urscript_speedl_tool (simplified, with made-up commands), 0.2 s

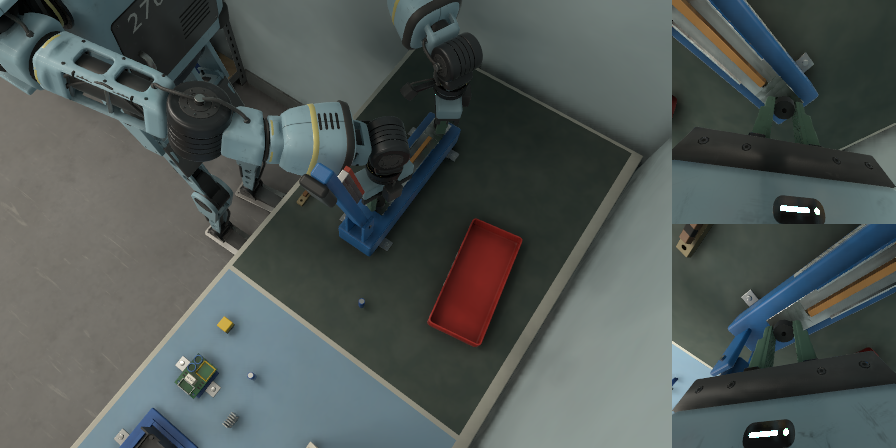R 53 969 449, -3 100 -5, 85 5 53, 26. L 194 971 638, 1 100 -1, 4 1 100, 26. Base. Camera 1055, -3 92 38, 100 4 0

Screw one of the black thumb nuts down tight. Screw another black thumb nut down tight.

right: speedl(in_tool([-0.001, -0.001, -0.004, -0.01, 0.02, -0.36]), a=5)
right: rq_move(168)
left: speedl(in_tool([0.000, 0.000, 0.000, 0.02, 0.02, -0.37]), a=5)
left: rq_move(168)
set_base([0.000, 0.000, 0.00])
